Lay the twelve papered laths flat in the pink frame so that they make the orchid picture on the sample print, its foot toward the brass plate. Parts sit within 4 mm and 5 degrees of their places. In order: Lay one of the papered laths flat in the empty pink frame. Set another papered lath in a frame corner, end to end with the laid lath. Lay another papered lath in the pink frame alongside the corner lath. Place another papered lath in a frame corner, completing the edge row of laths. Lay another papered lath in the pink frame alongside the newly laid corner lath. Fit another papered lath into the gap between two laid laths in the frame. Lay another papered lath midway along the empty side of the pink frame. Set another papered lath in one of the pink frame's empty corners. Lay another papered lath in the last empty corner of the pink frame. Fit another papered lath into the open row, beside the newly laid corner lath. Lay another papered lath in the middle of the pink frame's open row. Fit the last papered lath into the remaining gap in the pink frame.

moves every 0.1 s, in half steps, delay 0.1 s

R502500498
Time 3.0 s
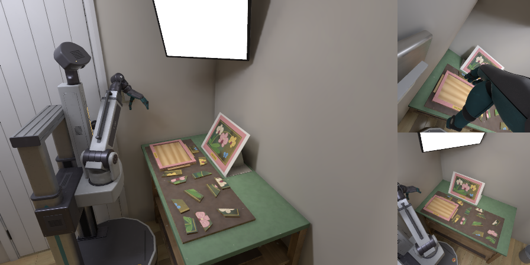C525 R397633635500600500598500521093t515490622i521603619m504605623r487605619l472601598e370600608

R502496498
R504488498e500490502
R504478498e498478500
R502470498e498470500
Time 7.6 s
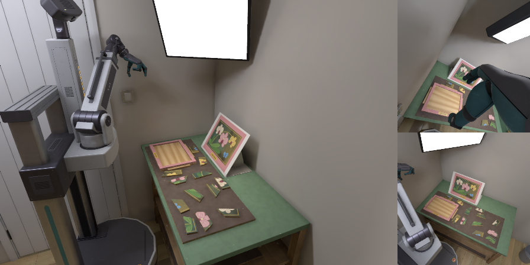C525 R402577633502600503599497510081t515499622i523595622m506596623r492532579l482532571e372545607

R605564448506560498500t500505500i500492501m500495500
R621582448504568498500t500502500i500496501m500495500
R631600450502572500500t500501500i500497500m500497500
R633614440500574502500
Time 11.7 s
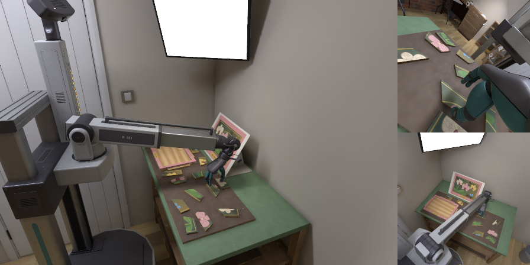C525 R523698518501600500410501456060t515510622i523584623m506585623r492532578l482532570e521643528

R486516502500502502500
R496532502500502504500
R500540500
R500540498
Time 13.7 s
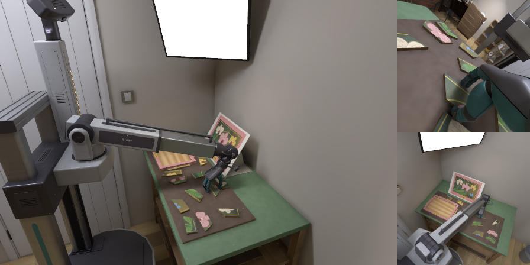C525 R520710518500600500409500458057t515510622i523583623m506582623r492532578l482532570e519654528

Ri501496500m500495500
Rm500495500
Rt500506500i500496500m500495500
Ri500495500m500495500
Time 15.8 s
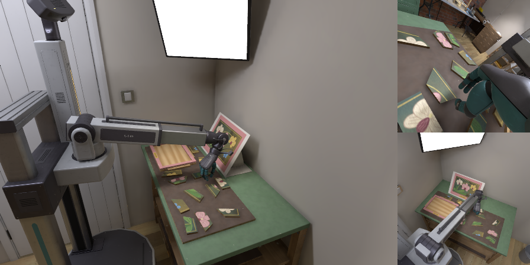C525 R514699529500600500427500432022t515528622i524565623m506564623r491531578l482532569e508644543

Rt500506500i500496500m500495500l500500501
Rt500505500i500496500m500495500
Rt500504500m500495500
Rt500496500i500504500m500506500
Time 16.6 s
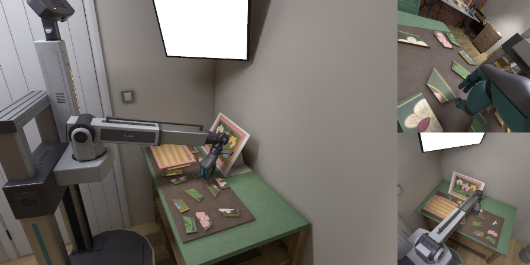C525 R514699529500600500427500432025t515528622i524567624m506567623r491531578l482532570e508644543

Rt500488500i500511499m500511500
Rt500489500i500511500m500510500
hold
hold
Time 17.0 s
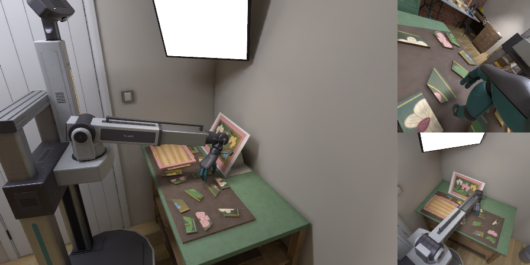C525 R514699529500600500427500432053t515514622i524581623m506581623r491531578l482532570e508644543

hold
Rm500501500
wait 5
R502500498
hold
hold
hold
R504498496500504500500
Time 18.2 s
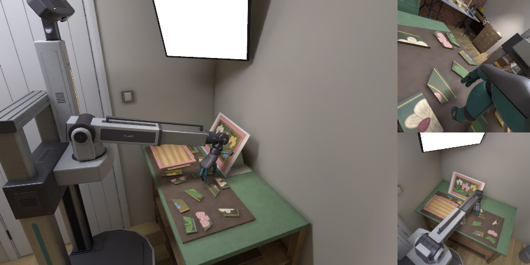C525 R514699529500600500427500432060t515510622i524585623m506585623r491531578l482532570e508644543

R508496490500508500500
R516498478500518500500
R523500468500526500500
R527500461500530500500
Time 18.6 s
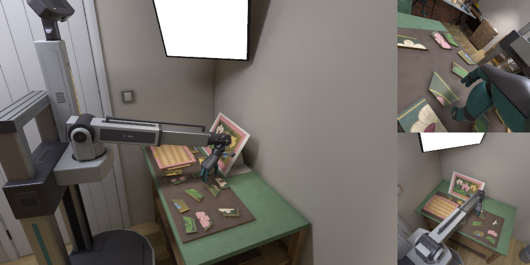C525 R516698525500600500421500439060t515510622i524585623m506585623r491531578l482532570e511644540

R525502463500530500500
R517512474500522500500
R510524484500514500500
R506530492
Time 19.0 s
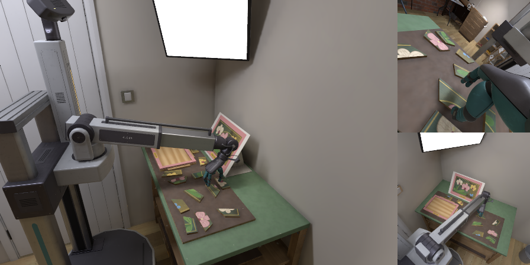C525 R520700519500600500411500455060t515510622i524585623m506585623r491531578l482532570e519645530

R502528496
R500516500
hold
hold
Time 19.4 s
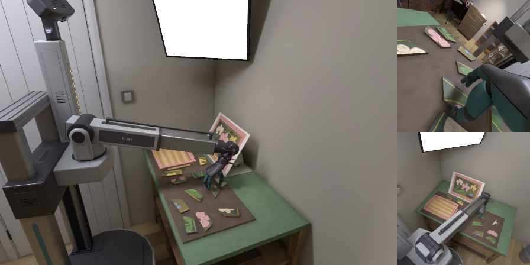C525 R521705518500600500410500456060t515510622i524585623m506585623r491531578l482532570e520649529

hold
R500514498
R498528498
R498530498
R498522498
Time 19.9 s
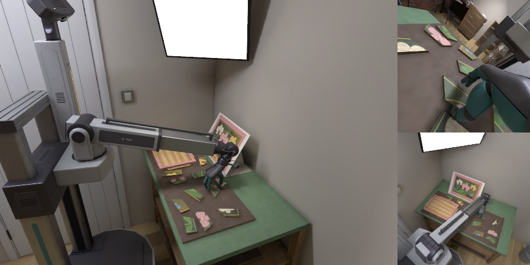C525 R520708518500600500410500456060t515510622i524585623m506585623r491531578l482532570e520652529

R500512498
hold
Rt500501500i500504499m500499500
Rt500506500i499502500m500497500r500499498l501500499
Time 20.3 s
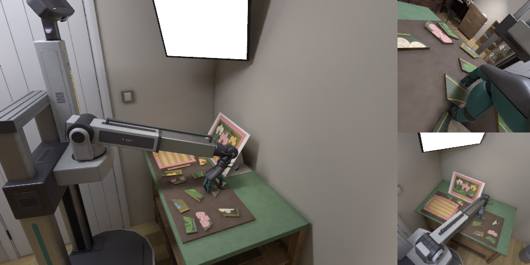C525 R520710518500600500410500456060t515510622i524585623m506585623r491531578l482532570e519654529

Rt501512499i499499500m500494499r500499496l501499496
Rt501517498i499495501m500492499l502499496
R500500500t501517498i500495501m500493499r500499496l502499496
R500488500t501513498i500496500m500495499r500499496l502500496
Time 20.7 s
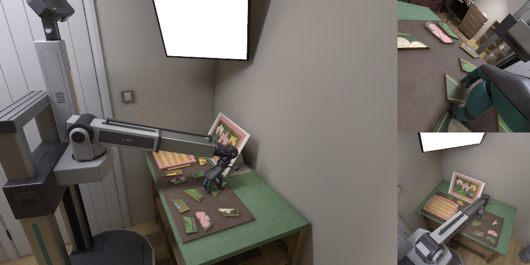C525 R520710518501600500410501456052t515515622i523585623m506580622r491531576l482531567e519654529

R500470500t500508499i500497500m500494499r500499496l501499496
R498456506500496502500i500497500m500492499r500499496l501499496
R492452514500488500500t500508498i500496500m500490498r500499496l500499496
R481460530500472500500t500509498r500499496
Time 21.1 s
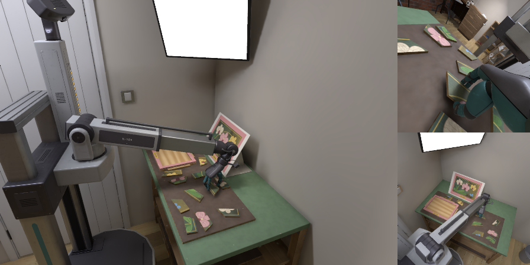C525 R520705519500600500411500455046t516521622i523582623m506581622r492529572l484530562e519649530

R471470549500456500500t500510498r500499496
R461484571500440500500t500511498r500499496l500501498
R454496583498430500500t500512498i500497500m499490499r500500496
R448500589498424500500
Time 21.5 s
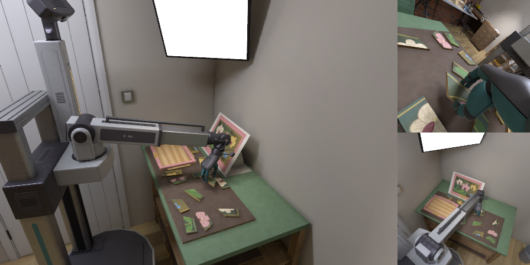C525 R514698529500600500428501430046t516520622i523581623m507579622r492528568l483530558e508643543

R446500591500422500500
R448500591500422502500t500513497i500496500m500490498r500500497
R450500589500422500500
R448500589502422500500
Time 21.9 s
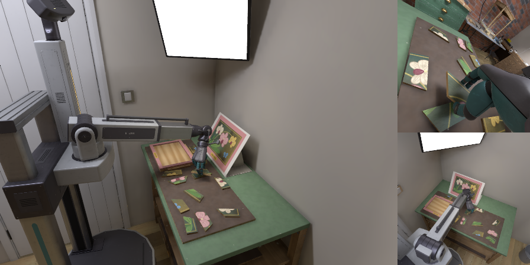C525 R503698548500600499478499403045t516520622i523581623m506579623r492528565l483531557e484643565

R446500589502422500500
R448500589502422500500
R450500589502422500500
R450500589502422500500
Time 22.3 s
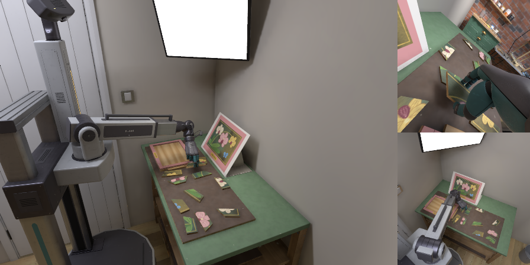C525 R491698568500600499536499407045t516520622i523580623m506579623r492528565l483531557e459643577

R448500591502422502500
R448500589502422502500
R448500589502422500500
R450500589504424500500
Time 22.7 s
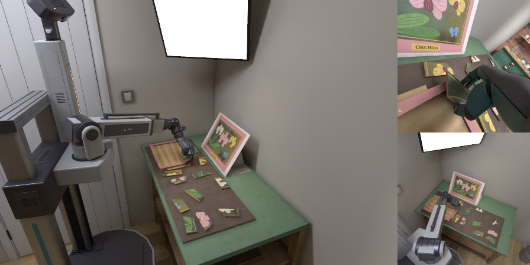C525 R480698588500600499582499442045t516520622i523580623m506579623r492528565l483531557e439642583

R450500589504422502500
R452500587502424502500
R452500585502424502500
R459504575504436502500
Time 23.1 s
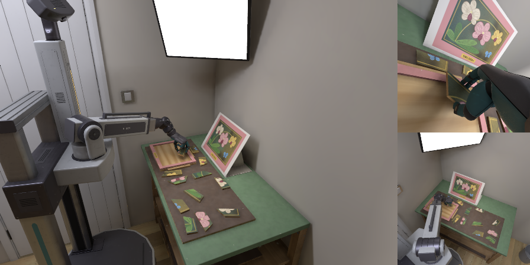C525 R469698607500600498600500496045t516520622i523580623m506579623r492528565l483531557e426642586

R467510561504448502500
R481512538504466502500
R492510520504480502500
R498506508
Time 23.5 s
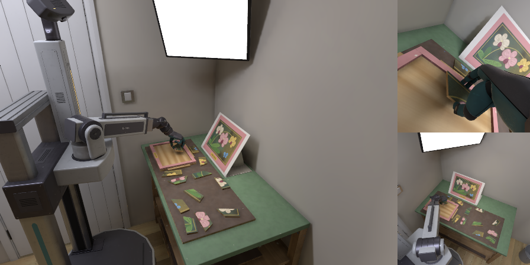C525 R461700621501600499594500535045t516520622i523580623m506579623r492528565l483531557e423643587

hold
hold
Rt499513497r500501498
hold
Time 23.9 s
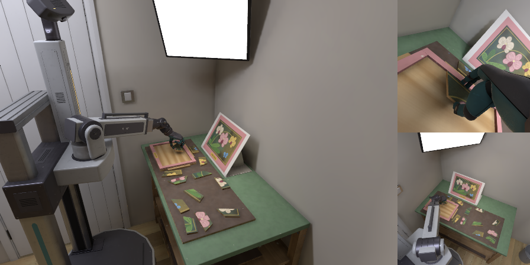C525 R460701622500600500592500538045t516520622i523580623m506579623r492528565l483531557e423644587

hold
hold
R504500498
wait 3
R504510502500494500500
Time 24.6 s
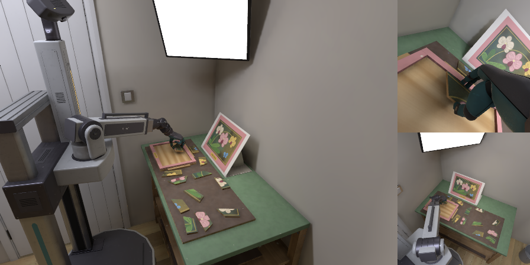C525 R461701622500600500593500538045t515520622i523580623m506579623r492529564l483531557e423644587

R506520502500490500500
R506524500500492500500
R504522500
R502516500
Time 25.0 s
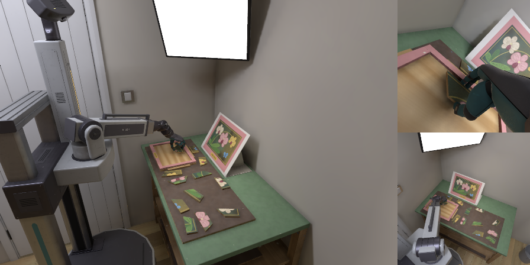C525 R461705622500600500590500543045t515520622i523580623m506579623r492529564l483531557e424647587

R502512500
hold
R502502498
hold
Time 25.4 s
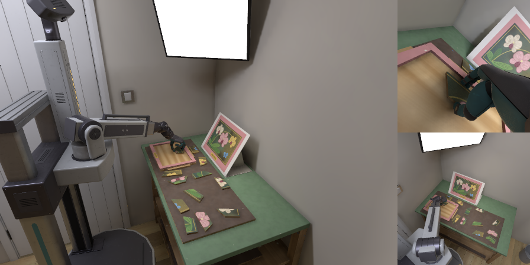C525 R461707622500600500590500543045t515520622i523580623m506579623r492529564l483531557e424649587

hold
R502500498t500507499i500498500m500495499r500500499
R502496498500500498500t500499500i500499500m500499500r500500499l500500499
R500492496506500488500i500501500m500501500r499500500l499500500
R498490498510500478500r499500500l500500501
R506492502510500480500t500500499i500502500m500501500r500500501l501500501
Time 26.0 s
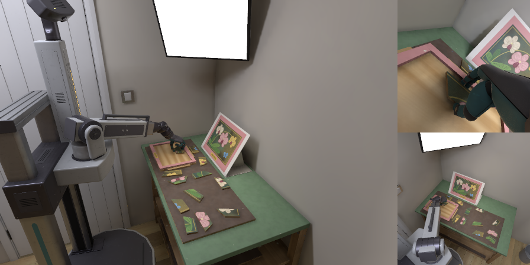C525 R461706622504600501590496542048t515518622i524581623m506580623r492529564l482531556e423649586

R520496508506500488500t500499500i500502500m500501500r501500500l501500500
R528500509502500494500t500496500i500504500m500504500
R530500511t500495501m500505500r500500502l500500502
R526498509t500497500i500501500
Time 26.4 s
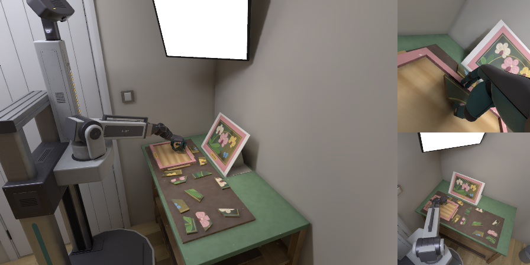C525 R465705624514599506589485542052t515516622i524584623m506582623r493529565l483531556e421651586

R520498506i500499500m500501500
R512500502i500498500
Ri500498500
Ri500498500
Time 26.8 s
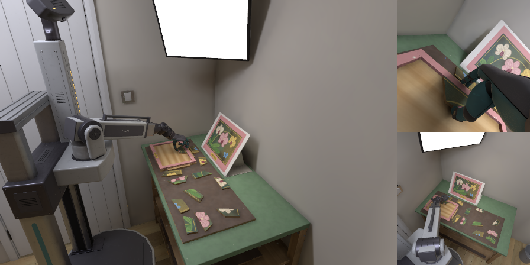C525 R468705625514599505589485542060t515510622i524584623m506585623r492529567l482531558e425651588

Rt500504499i500497500
R502500498t499505499
R496500496t499506499
R492496494t499506499
R492486494
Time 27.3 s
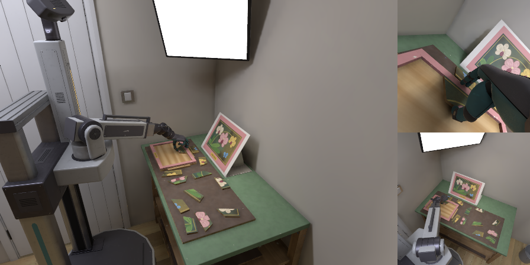C525 R468705625514599506589485542056t515512622i524581623m506585623r492529567l482531558e424651587

R494476494
R502472488500502504500t500497501i500501500r500500503l500500504
R512472478500508506500t500495501i500503500r499501506l500501505
R525482455498516510500r499501506l500501506
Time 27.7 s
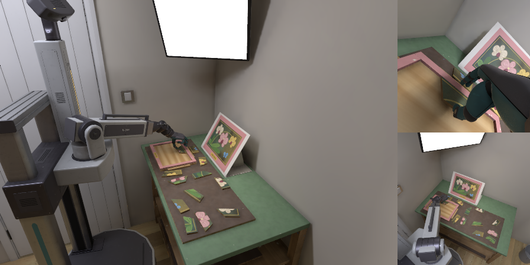C525 R467700623513599505590486541054t515514622i524581623m506585623r492529569l482531560e423647586

R537494433496526512500t500497500i500503500r499502506l500501505
R550498409496536514500r500502504l500501504
R558500391496542514500r500501503
R562500379496546512500r500501502l500501502
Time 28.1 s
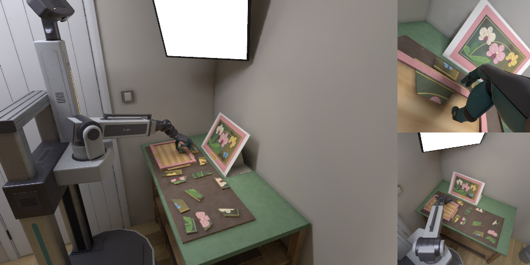C525 R475698607505600502598495521060t514511622i524585623m506585623r492531576l482532566e429643580

R562500379496546508500r500500502l500500504
R562500379498548504500
R562500377498548500500
R564500377498548498500
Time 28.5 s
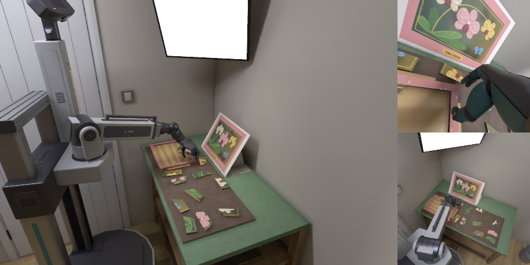C525 R487698581499600501599501487060t514511622i524585623m506585623r492531578l482532570e440642567

R562500377498548498500
R562500377498548500500
R562500377498548500500
R564500377496548498500
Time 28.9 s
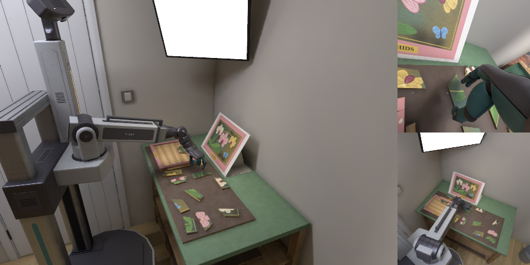C525 R500698555499600502589501454060t515510622i524585623m506585623r492531578l482532570e451642554

R564502377496546498500
R562502377498546500500
R562500379498548500500
R564500377498548500500
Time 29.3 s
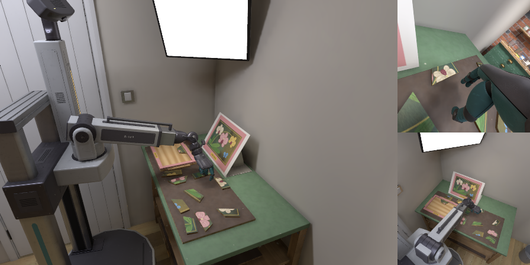C525 R512698529499600501568501427060t514510622i524585623m506585623r492531578l482532570e466642540

R564500377496548498500
R562500377496548498500
R562502377498548500500
R562502379498546500500
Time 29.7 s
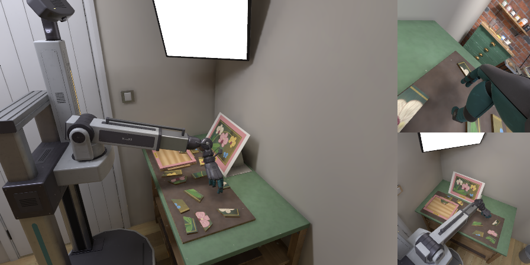C525 R525698503500600501539501408060t514510622i524585623m506585623r492531578l482532570e484643525

R560500383498546500500
R552500399498540500500
R542502417498532500500
R529514443498520498500
